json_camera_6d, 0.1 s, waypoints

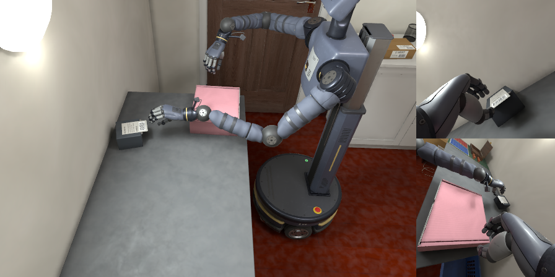R 39 -353 1640, -5 75 66, -56 53 -64, 30, tips 15 25 124, 21 69 125, 4 70 125, -12 70 122, -27 72 109. L -235 -83 1449, -75 48 46, 66 53 53, 32, tips 15 -23 124, 21 -71 125, 4 -70 125, -12 -71 122, -28 -73 110. Base. Camera 1879, 1 -71 -70
{"right": {"position": [0.039, -0.353, 1.640], "rotation": [0.826, 0.406, -0.392, -0.562, 0.527, -0.638], "gripper": 0.030, "thumb": [0.015, 0.025, 0.124], "index": [0.021, 0.069, 0.125], "middle": [0.004, 0.070, 0.125], "ring": [-0.012, 0.070, 0.122], "little": [-0.027, 0.072, 0.109]}, "left": {"position": [-0.235, -0.083, 1.449], "rotation": [-0.009, -0.702, 0.712, 0.662, 0.530, 0.531], "gripper": 0.032, "thumb": [0.015, -0.023, 0.124], "index": [0.021, -0.071, 0.125], "middle": [0.004, -0.070, 0.125], "ring": [-0.012, -0.071, 0.122], "little": [-0.028, -0.073, 0.110]}, "base": [0.000, 0.000, 0.000]}

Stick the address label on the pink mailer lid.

{"right": {"position": [0.039, -0.352, 1.641], "rotation": [0.826, 0.405, -0.392, -0.562, 0.527, -0.637], "gripper": 0.030, "thumb": [0.015, 0.024, 0.124], "index": [0.021, 0.070, 0.125], "middle": [0.004, 0.070, 0.125], "ring": [-0.012, 0.070, 0.122], "little": [-0.027, 0.072, 0.109]}, "left": {"position": [-0.243, -0.079, 1.453], "rotation": [-0.009, -0.702, 0.712, 0.667, 0.526, 0.528], "gripper": 0.032, "thumb": [0.015, -0.024, 0.125], "index": [0.021, -0.070, 0.125], "middle": [0.004, -0.070, 0.125], "ring": [-0.012, -0.070, 0.122], "little": [-0.028, -0.072, 0.110]}, "base": [0.000, 0.000, 0.000]}
